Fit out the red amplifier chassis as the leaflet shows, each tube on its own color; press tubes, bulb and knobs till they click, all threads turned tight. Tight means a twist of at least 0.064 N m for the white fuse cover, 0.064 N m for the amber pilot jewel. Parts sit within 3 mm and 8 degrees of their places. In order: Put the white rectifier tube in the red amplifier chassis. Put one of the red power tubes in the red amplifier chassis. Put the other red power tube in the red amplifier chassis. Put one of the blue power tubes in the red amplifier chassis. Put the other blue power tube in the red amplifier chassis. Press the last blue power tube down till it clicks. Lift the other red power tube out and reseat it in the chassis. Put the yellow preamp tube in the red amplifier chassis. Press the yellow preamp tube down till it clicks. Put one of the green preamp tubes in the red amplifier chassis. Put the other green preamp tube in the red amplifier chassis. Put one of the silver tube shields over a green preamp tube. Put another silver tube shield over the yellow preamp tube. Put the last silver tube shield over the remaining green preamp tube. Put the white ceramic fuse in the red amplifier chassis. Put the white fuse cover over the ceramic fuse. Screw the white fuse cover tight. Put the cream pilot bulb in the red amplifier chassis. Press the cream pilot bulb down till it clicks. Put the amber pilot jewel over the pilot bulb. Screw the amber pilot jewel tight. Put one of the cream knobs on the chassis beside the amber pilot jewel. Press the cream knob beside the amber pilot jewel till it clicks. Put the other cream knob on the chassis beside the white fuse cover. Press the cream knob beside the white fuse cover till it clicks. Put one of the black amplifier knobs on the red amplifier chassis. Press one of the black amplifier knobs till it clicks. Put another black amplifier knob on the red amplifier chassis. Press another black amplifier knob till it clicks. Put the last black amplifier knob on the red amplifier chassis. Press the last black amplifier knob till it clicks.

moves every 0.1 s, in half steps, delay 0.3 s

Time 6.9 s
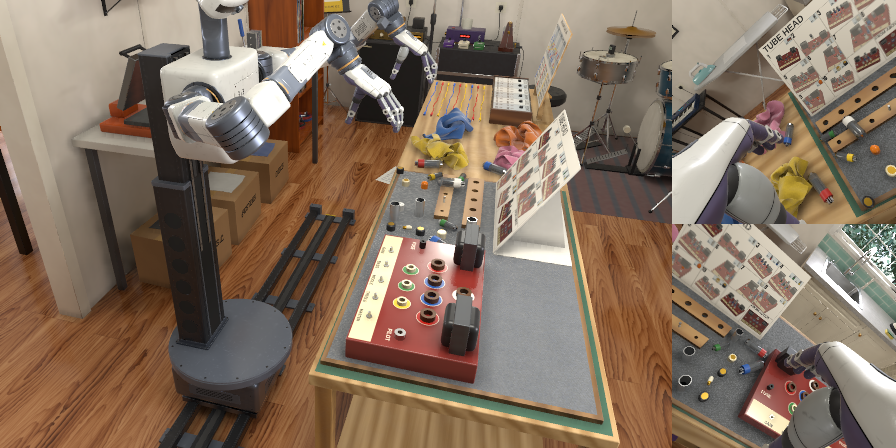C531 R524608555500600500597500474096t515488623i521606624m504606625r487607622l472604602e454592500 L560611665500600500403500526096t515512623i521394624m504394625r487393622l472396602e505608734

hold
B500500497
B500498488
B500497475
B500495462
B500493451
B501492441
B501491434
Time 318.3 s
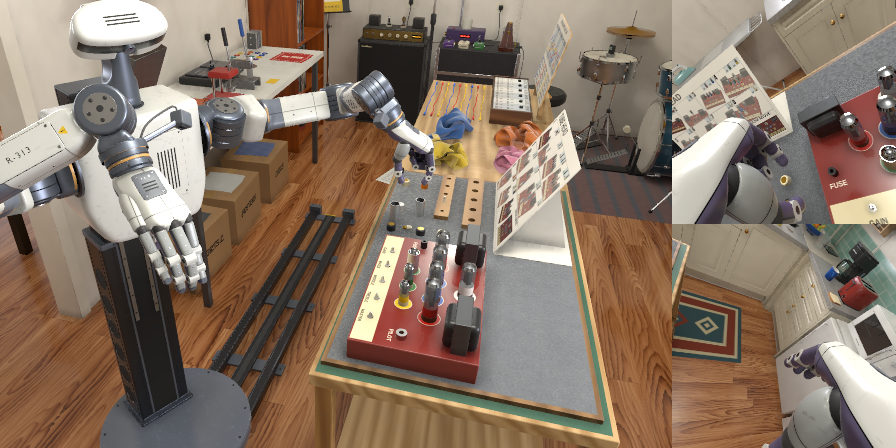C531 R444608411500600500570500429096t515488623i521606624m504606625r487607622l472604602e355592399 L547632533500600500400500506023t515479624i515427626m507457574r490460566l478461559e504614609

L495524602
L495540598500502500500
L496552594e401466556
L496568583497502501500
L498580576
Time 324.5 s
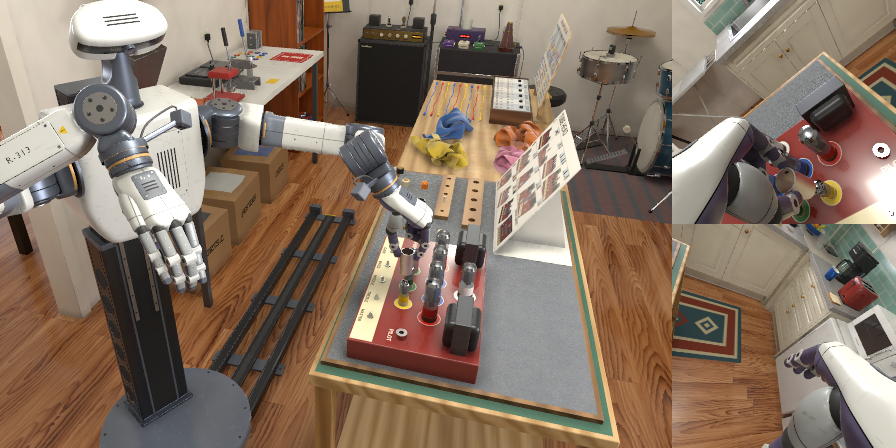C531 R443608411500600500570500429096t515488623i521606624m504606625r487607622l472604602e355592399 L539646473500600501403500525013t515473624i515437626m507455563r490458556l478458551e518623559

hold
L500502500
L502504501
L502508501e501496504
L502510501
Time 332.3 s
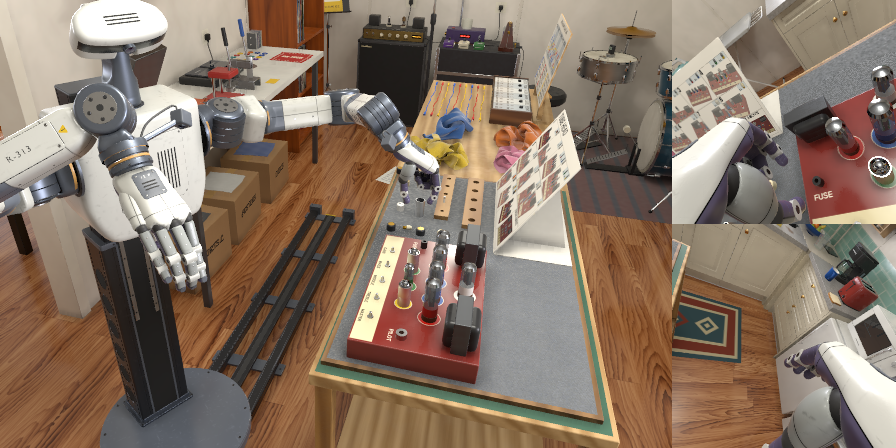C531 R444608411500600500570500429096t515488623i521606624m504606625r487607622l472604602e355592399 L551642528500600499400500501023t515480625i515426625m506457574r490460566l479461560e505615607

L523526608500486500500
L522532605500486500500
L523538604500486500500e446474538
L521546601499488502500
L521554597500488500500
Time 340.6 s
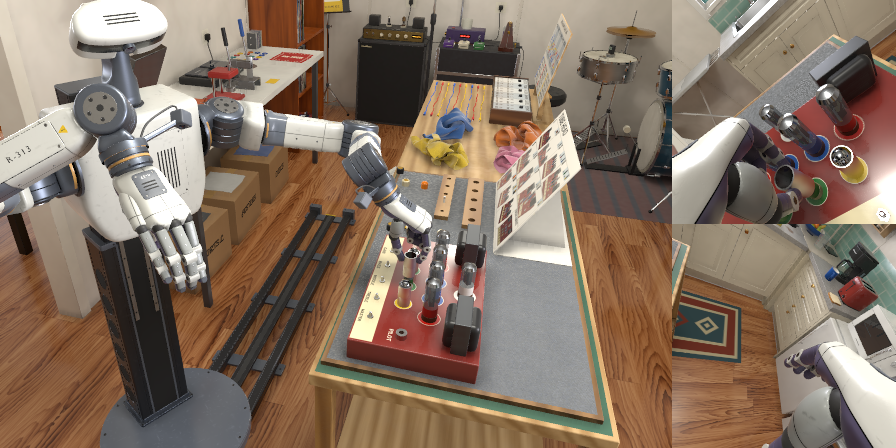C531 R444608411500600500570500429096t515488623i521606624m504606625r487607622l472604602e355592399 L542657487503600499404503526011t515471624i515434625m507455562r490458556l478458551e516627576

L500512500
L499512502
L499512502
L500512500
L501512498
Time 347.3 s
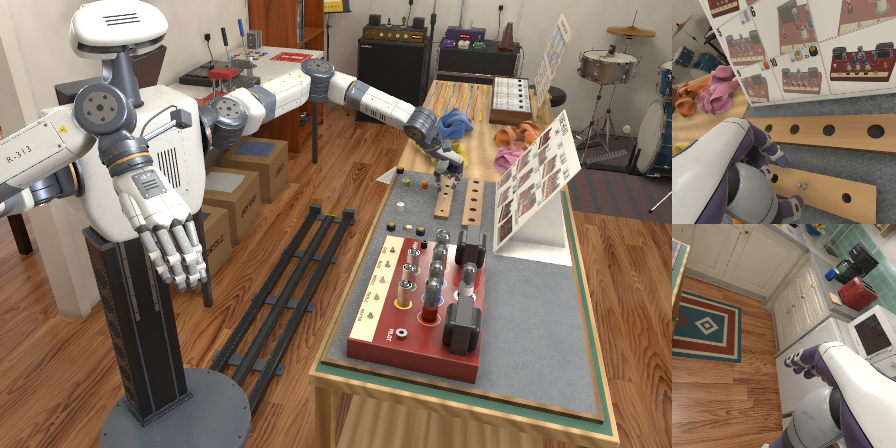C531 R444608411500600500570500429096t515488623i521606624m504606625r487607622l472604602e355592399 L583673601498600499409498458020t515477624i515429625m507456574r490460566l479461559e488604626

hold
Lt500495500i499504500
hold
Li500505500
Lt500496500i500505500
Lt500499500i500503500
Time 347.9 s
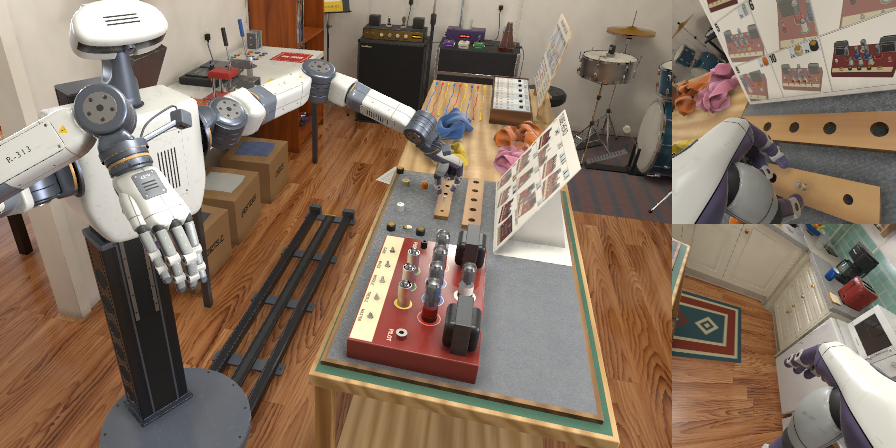C531 R444608411500600500570500429096t515488623i521606624m504606625r487607622l472604602e355592399 L583674601499600499409498458017t515475624i515431625m507456574r490460566l479461559e488604626

Lt501496499i501505499m500500499r500500499
Lt500498500i500502500m499500500r499500500
Lt500498499i500503499r500500499
Lt501494499i501507498m500500498r500500498l500499499
Lt500500501i500501500m500500501r501500500l500500501
Lt500497500i500503500m500500499r500500499l501500500
Lt499503501i499496501m500500501r500500501l501500501
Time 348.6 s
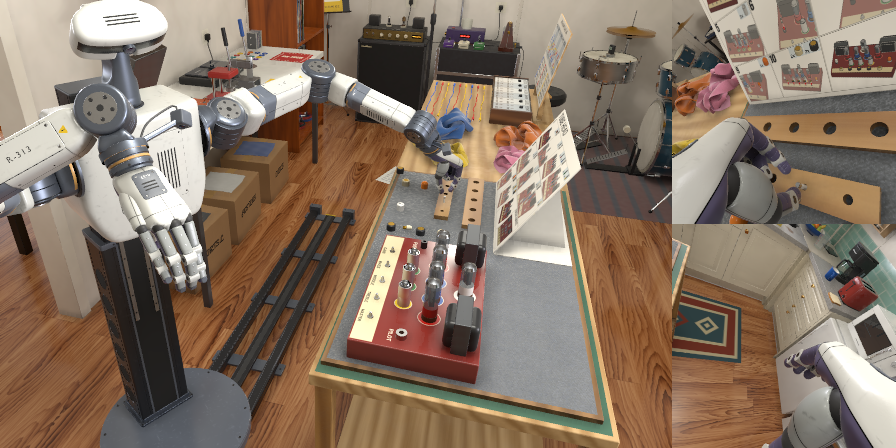C531 R444608411500600500570500429096t515488623i521606624m504606625r487607622l472604602e355592399 L583674601499600499409498458007t515469624i515438625m506456574r490460566l479461559e488604626

L498504499500498500500
L498516499m500500501r500500501
L498528499t500501500
L500530500
L500524500
hold
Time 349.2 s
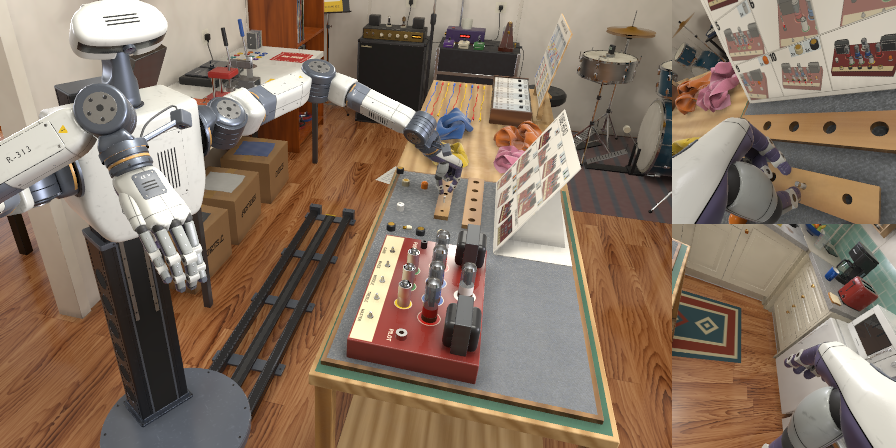C531 R443608411500600500570500429096t515488623i521606624m504606625r487607622l472604602e355592399 L583675601499600499409498458007t515469624i515438625m506456574r490460566l479461560e488604626

hold
hold
Lt500495500i500503500
hold
Lt500495500i500504500
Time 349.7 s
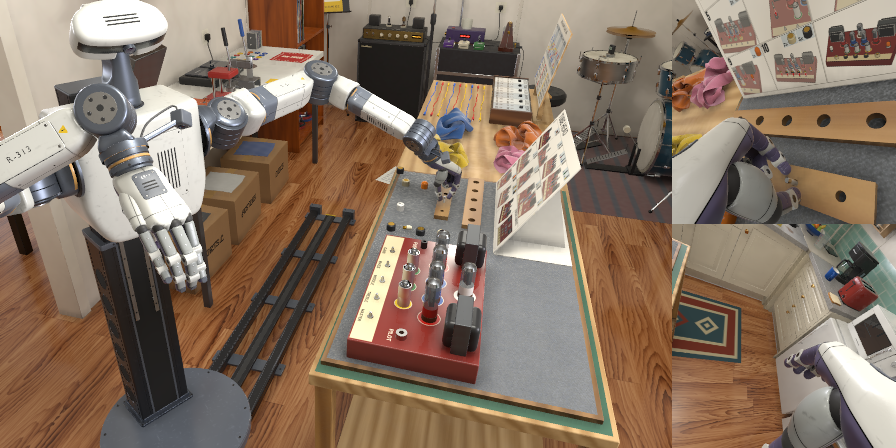C531 R444608411500600500570500429096t515488623i521606624m504606625r487607622l472604602e355592399 L583680601499600499409498458007t515469624i515438625m506456574r490460566l479461560e489605625

Lt500496500i500504500
Lt500496500i500504500
Lt500496500i501504500
Lt500499499i500501499
Lt501496498i501504498m500500498r500500499l500500498
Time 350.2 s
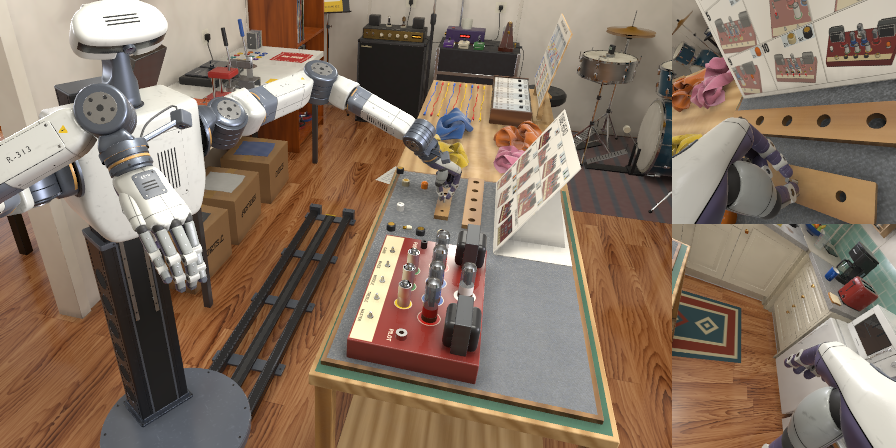C531 R444608411500600500570500429096t515488623i521606624m504606625r487607622l472604602e355592399 L583680601499600499409498458000t515463624i516443625m506456574r490460566l479461560e489605625

Lm500500497r500500497
Lm500500497l500500497
Lt500496499m500500497r500500497
Lm500500497r500499498l500499498
hold
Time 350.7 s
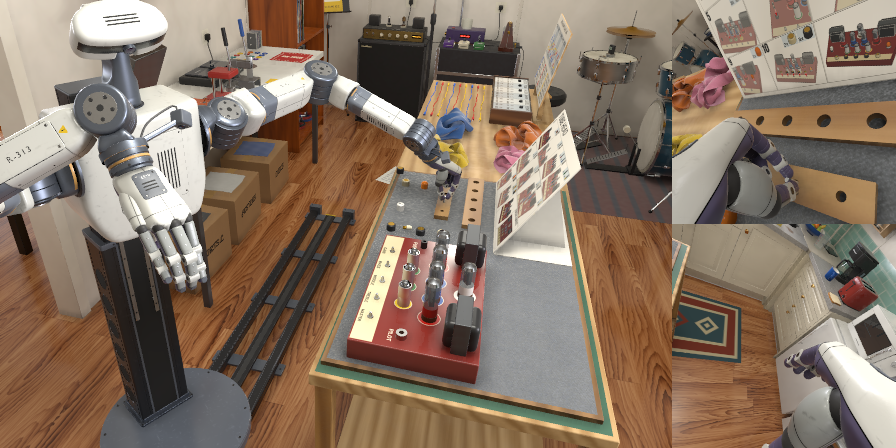C531 R444608411500600500570500429096t515488623i521606624m504606625r487607622l472604602e355592399 L583680601499600499409498458000t515462624i516444625m506456572r490460564l479461558e489605625

hold
hold
hold
L500494500
L499486502
L499476502
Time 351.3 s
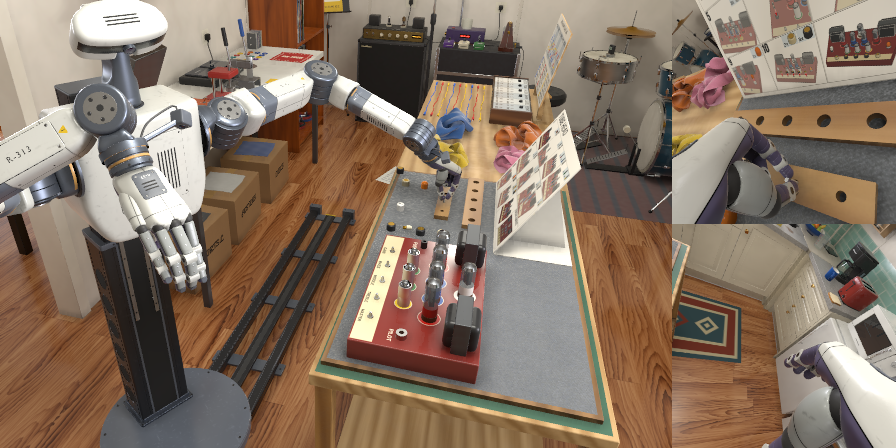C531 R444608411500600500570500429096t515488623i521606624m504606625r487607622l472604602e355592399 L583680601499600499409498458000t515462624i517444625m506456569r490459561l479460555e489605625

L500470500
L498460489500502500500
L494450476500506500500
L483444452500512500500
L475444427500516500500
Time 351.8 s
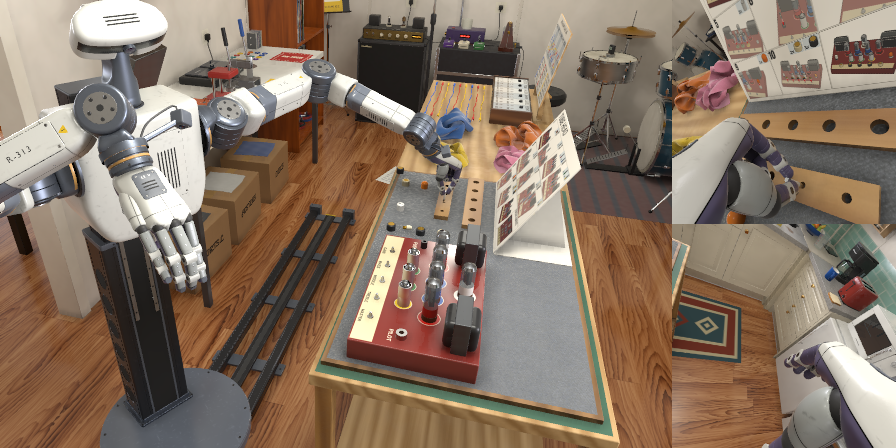C531 R443608411500600500570500429096t515488623i521606624m504606625r487607622l472604602e355592399 L583675601499600499409498458000t515462624i517444625m506456569r490459561l479460555e488604626

L469452408500518500500e499508502
L465462401500520500500
L465472394500520500500
L464480394500520500500
L464486394499520502500
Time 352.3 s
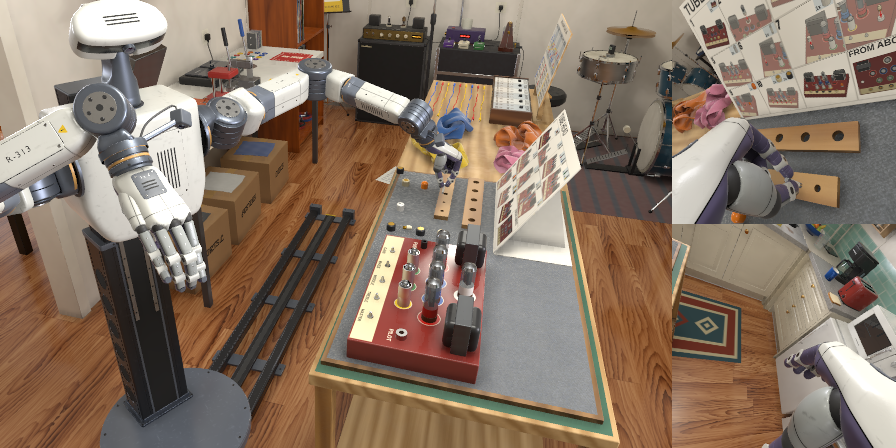C531 R443608411500600500570500429096t515488623i521606624m504606625r487607622l472604602e355592399 L577662585499600499405499469000t515462624i517444625m506456569r490459561l479460555e487603627

L464488394500520500500
L464492394500520500500
L462496391500520500500
L464502392500520500500
L462506391500520500500
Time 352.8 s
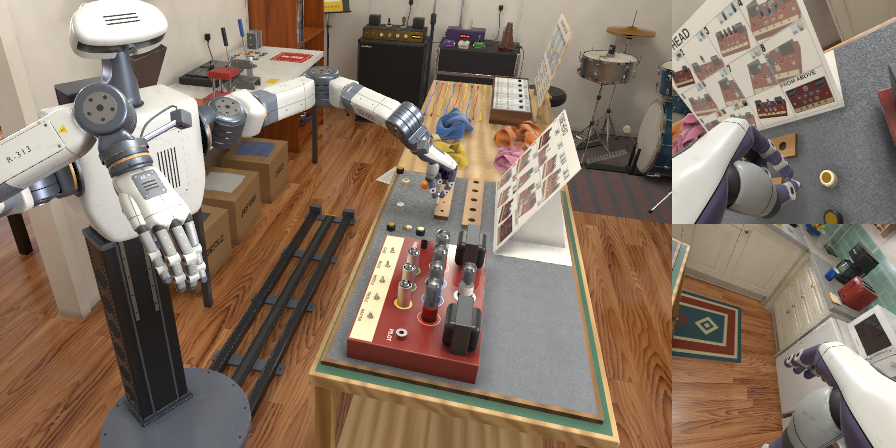C531 R443608411500600500570500429096t515488623i521606624m504606625r487607622l472604602e355592399 L568657558500600500401500486000t515462624i517444625m506456569r490459561l479460555e492607623

L467510403500520500500t501496499m500500499r500500499l500500499
L470514417500518500500
L478520441500514500500
L487522464500510500500
L495516483
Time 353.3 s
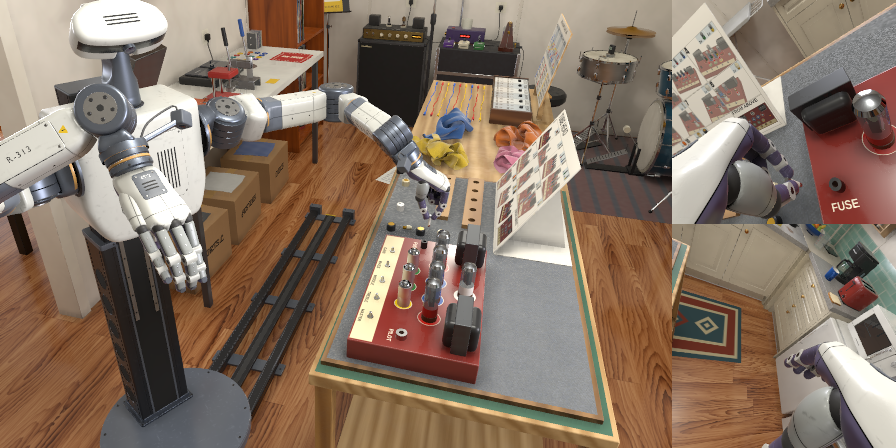C531 R444608411500600500570500429096t515488623i521606624m504606625r487607622l472604602e355592399 L559658532500600500400500503000t515462624i517444625m506456568r490459561l478460555e502614612

hold
L500502500
hold
hold
L500502500498500499500
L497504501496500499500
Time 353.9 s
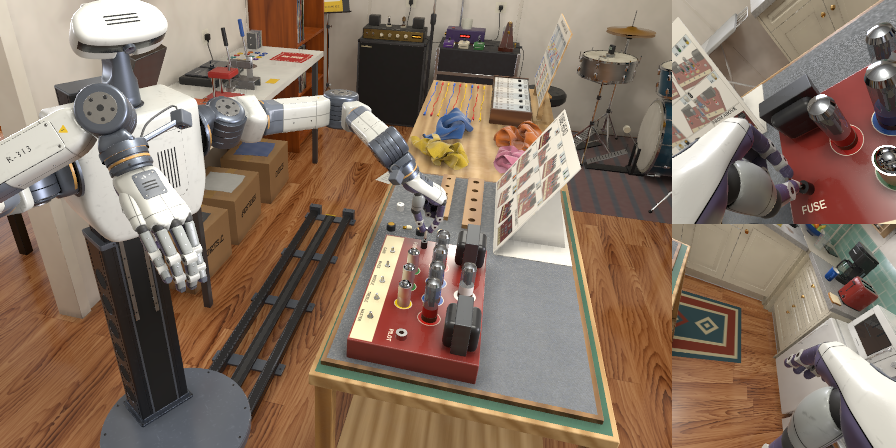C531 R444608411500600500570500429096t515488623i521606624m504606625r487607622l472604602e355592399 L557662526500600500400500509000t515461624i517444625m506456568r490459560l478460555e505618607

L497506501
L497506501
L500506500
L500506500
hold
L500504500
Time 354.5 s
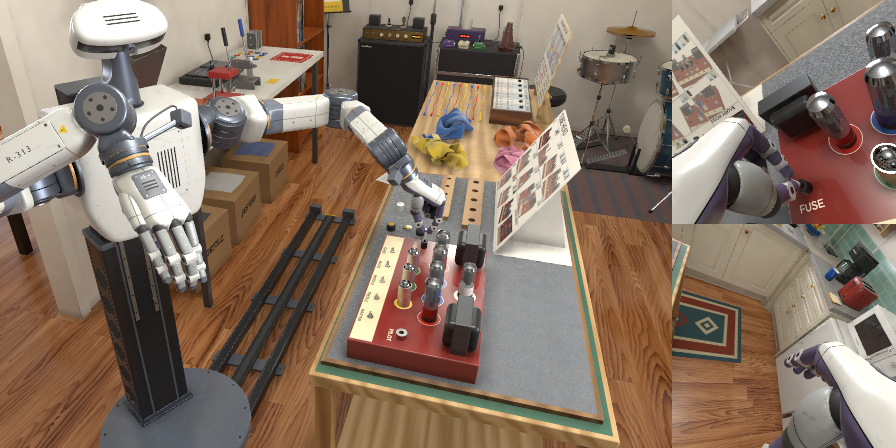C531 R443608411500600500570500429096t515488623i521606624m504606625r487607622l472604602e355592399 L556663526500600498400501509000t515461624i517444625m506456568r490459560l478460555e504617608

L500504500
L500504500
L500506500
L500508500
L500510500
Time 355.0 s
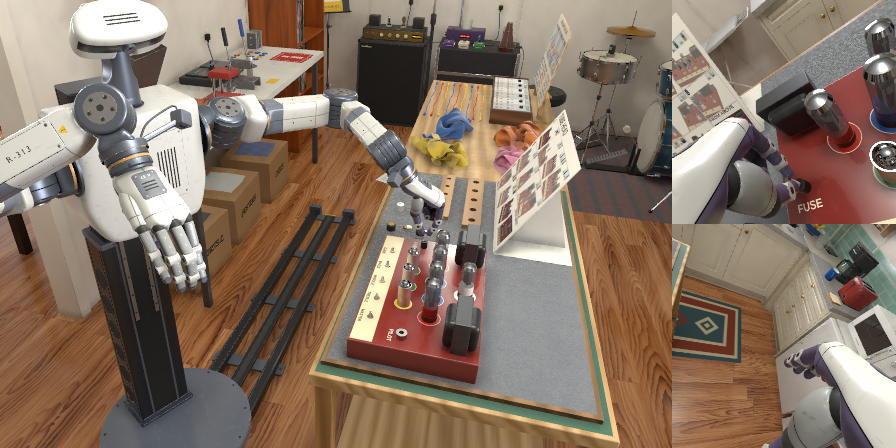C531 R443608411500600500570500429096t515488623i521606624m504606625r487607622l472604602e355592399 L556664526501600499400501509000t515461624i517444625m506456568r490459560l478460555e504618608

L500510500
L500510500
L501510498
L501510498
L500510500
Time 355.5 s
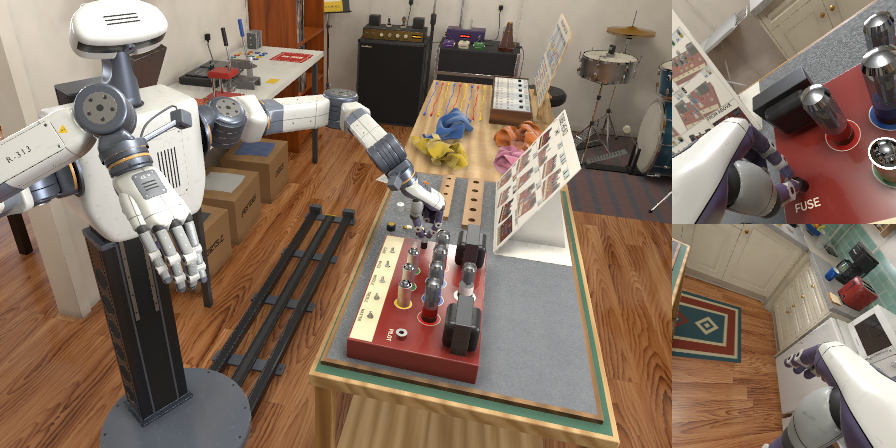C531 R444608411500600500570500429096t515488623i521606624m504606625r487607622l472604602e355592399 L556666526500600499400501509000t515461624i517444625m506456568r490459560l478460555e504618608

L499508502
L500500500t502496499
hold
hold
hold
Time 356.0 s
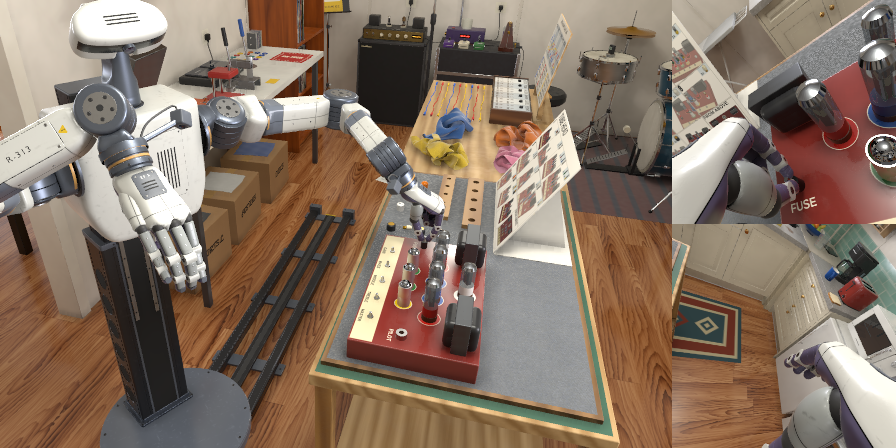C531 R443608411500600500570500429096t515488623i521606624m504606625r487607622l472604602e355592399 L556668525501600498400501509000t515461624i517444625m506456568r490459560l478460555e504618608

hold
hold
Lt500496499
Lt500498500i500502500
L499500502t500501500i500499500
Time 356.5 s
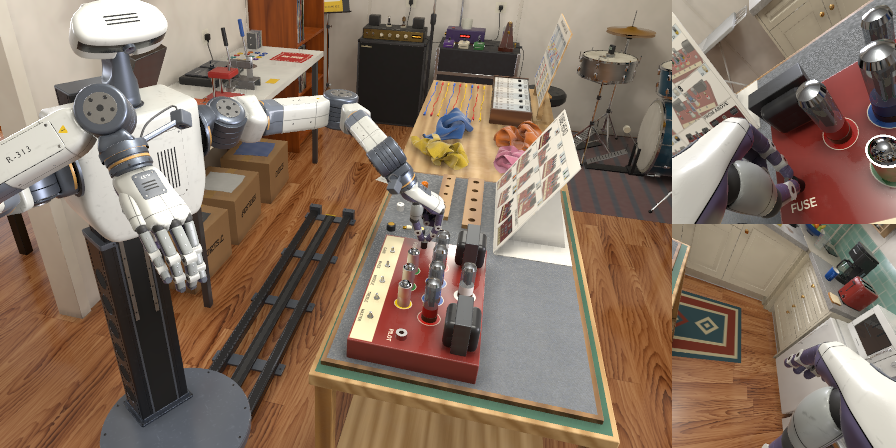C531 R443608411500600500570500429096t515488623i521606624m504606625r487607622l472604602e355592399 L557668525501600499400501509000t516462624i517444625m506456568r490459560l478460555e504618608

Lt500502500i500498500
Lt500504500i499496500
Lt500513500i499488500m500500502r500500502l500500501
Lt500513500i499488500l500501502
Lt499509500m500500502l500501504
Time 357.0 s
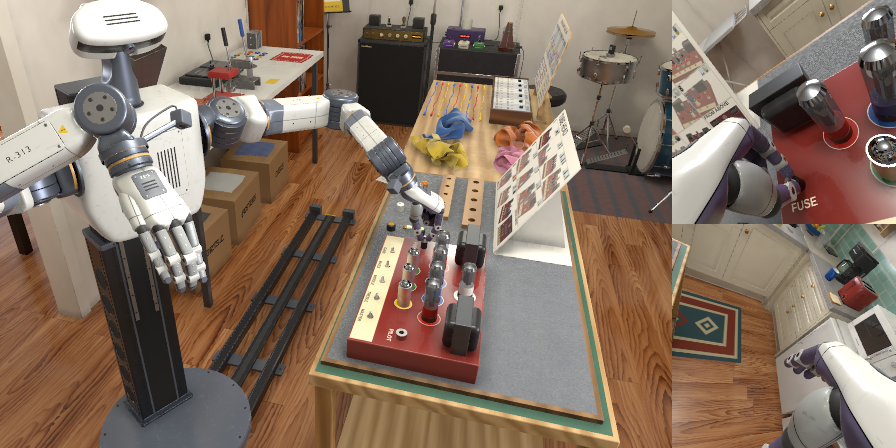C531 R443608411500600500570500429096t515488623i521606624m504606625r487607622l472604602e355592399 L556668526501600499400501509000t516463624i517443625m506456568r490459560l478460555e504618608

Lt499504500m500500502r500500502l501501503
Lm500500502
Li500499500m500500502r500500502l500500501
Lm500500502r500500502
Lm500500502l500500501
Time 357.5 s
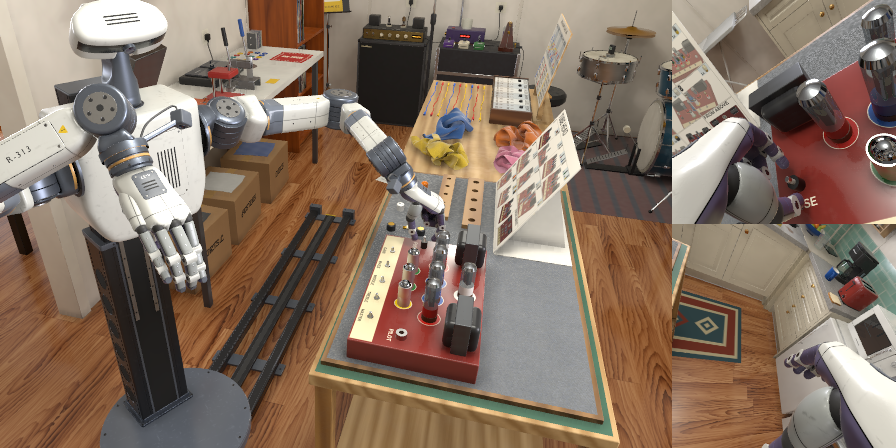C531 R444608411500600500570500429096t515488623i521606624m504606625r487607622l472604602e355592399 L556668526500600499400501509018t515476624i515430625m506456570r490459563l478461558e504618608

Lm500500502
hold
L500494513500496500500
L499484534500490500500
L495480562500484500500
L491482586500482500500
L489488602500478500500
L491494609502478501500
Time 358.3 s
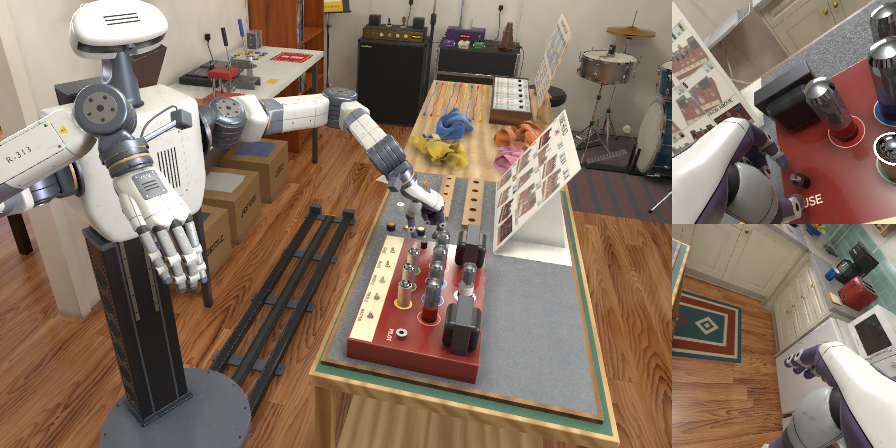C531 R444608411500600500570500429096t515488623i521606624m504606625r487607622l472604602e355592399 L556667528501600499400501506019t515477624i515429625m506456574r491459565l479461560e503617610

L490500607501478503500
L491504609501478503500
L491510609500478500500
L491514609500478500500
L490520607502478501500e442464532
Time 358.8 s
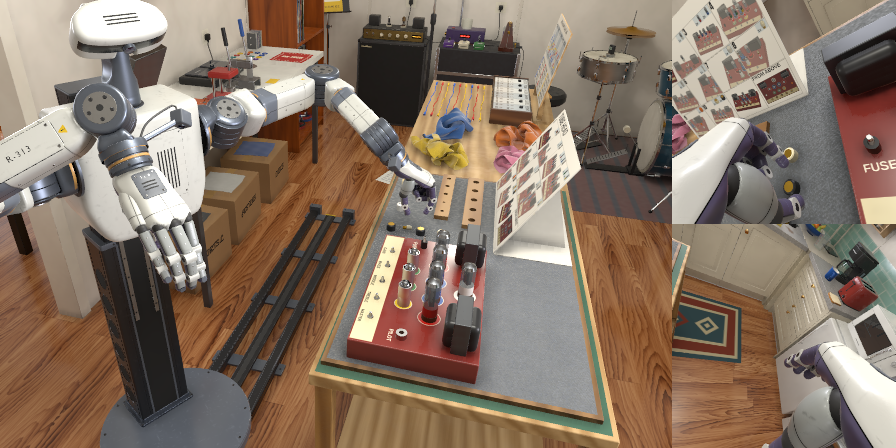C531 R443608411500600500570500429096t515488623i521606624m504606625r487607622l472604602e355592399 L554664553501600499401500488019t515477624i515429625m506456574r491459565l479461560e490605624

L490526605502478501500
L492536595500480500500
L493542585499482502500
L495542562499484502500
L496540541502488501500
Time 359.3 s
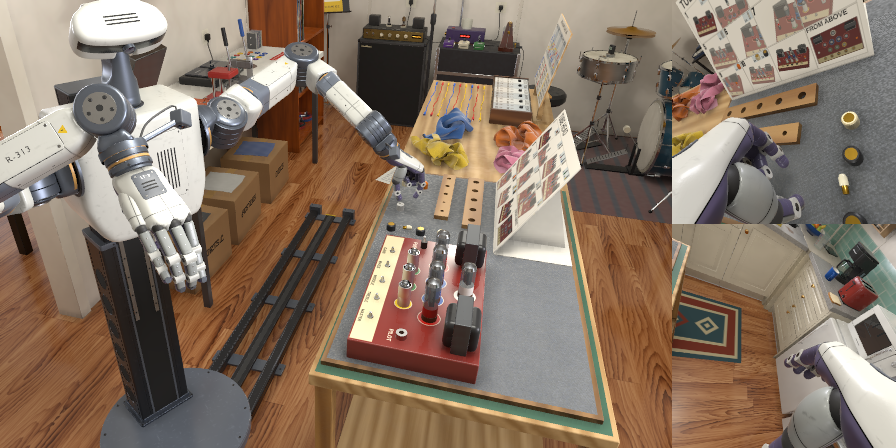C531 R443608411500600500570500429096t515488623i521606624m504606625r487607622l472604602e355592399 L551669582500600500405500467019t515477624i515429625m506456574r491459565l479461560e474592633

L499528521
hold
L500502500
hold
hold
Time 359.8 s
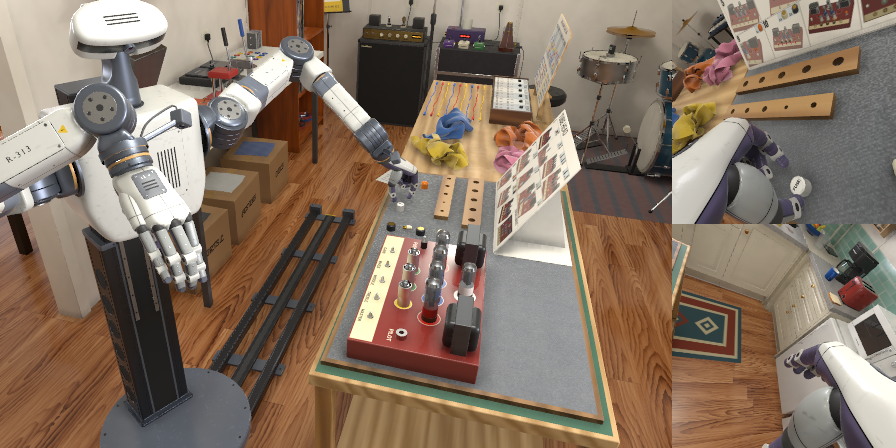C531 R444608411500600500570500429096t515488623i521606624m504606625r487607622l472604602e355592399 L551678595500600500409500458019t515477624i515429625m506456574r491459565l479461560e472591634

L500514500500498500500
L500526500
L498532499
L500526500
L499516502
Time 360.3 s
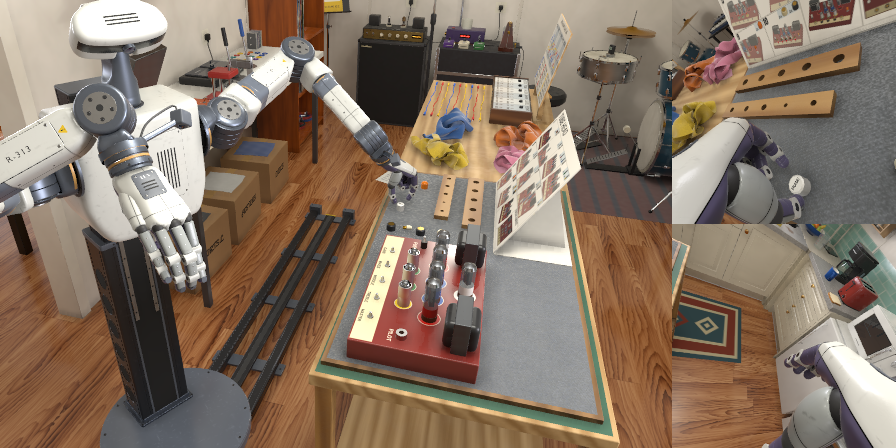C531 R443608411500600500570500429096t515488623i521606624m504606625r487607622l472604602e355592399 L550681595500600500410500457019t515477624i515429625m506456574r491459565l479461560e474592633

hold
hold
L501500498
hold
Lt500495500i500504500
hold
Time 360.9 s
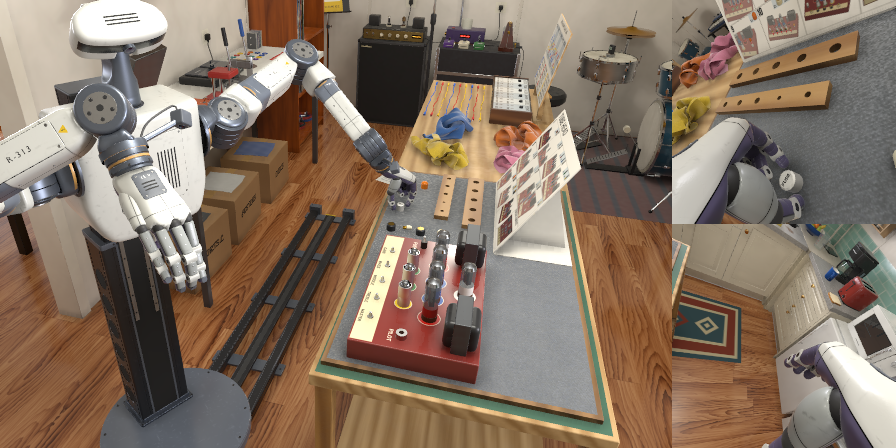C531 R443608411500600500570500429096t515488623i521606624m504606625r487607622l472604602e355592399 L550684595500600500410500457019t515477624i515429625m506456574r491459565l479461560e475593633

Lt500495500
Lt500495500i500503500
Lt500496500i500503500
Lt500496500i500504500
Lt500495500i500504500
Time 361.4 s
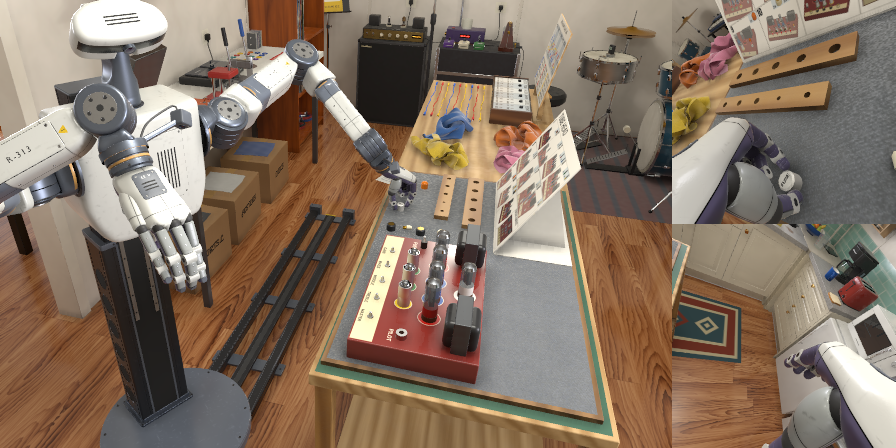C531 R444608411500600500570500429096t515488623i521606624m504606625r487607622l472604602e355592399 L550684595500600500410500457012t515472625i516433625m506456574r491459565l479461560e475593633

Lt500499500i499500500
Lt500495498i500504499m500500499l500500499
Lt501491496i501509497m500500497r499500497l501500497
Lt501489497i502511497
Lm500500497r500500497l501499497
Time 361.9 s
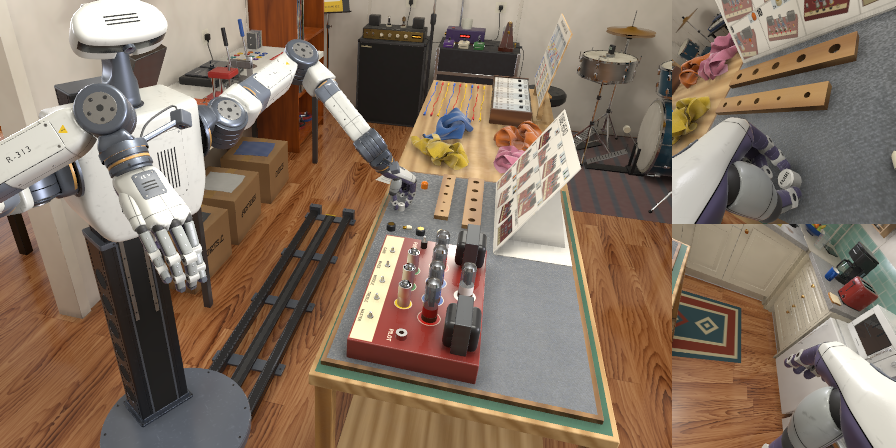C531 R443608411500600500570500429096t515488623i521606624m504606625r487607622l472604602e355592399 L550684595500600500410500457008t515468625i515435626m506456574r491459565l479461560e475593633

L498488499m500500497r500500497l501499497
L499466496t501490497m500500497
L502440484m500500497r500500497l500500498
L504424465
L506420441m500500497r500499497l500500498
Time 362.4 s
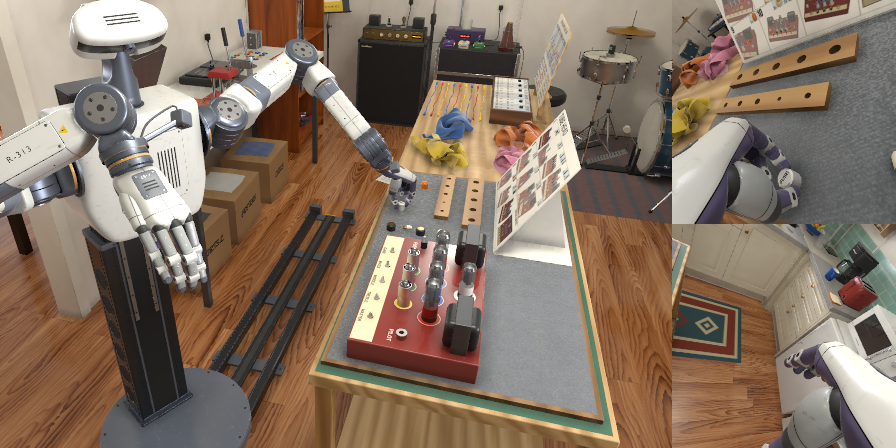C531 R444608411500600500570500429096t515488623i521606624m504606625r487607622l472604602e355592399 L550683594500600500410500457006t515467624i516436625m507456569r490459561l479460555e475593633

L509428422
L509442408m500500497l500499498
L510454400r500499499
L512464396
L512472394m500499499r499499499l500499499
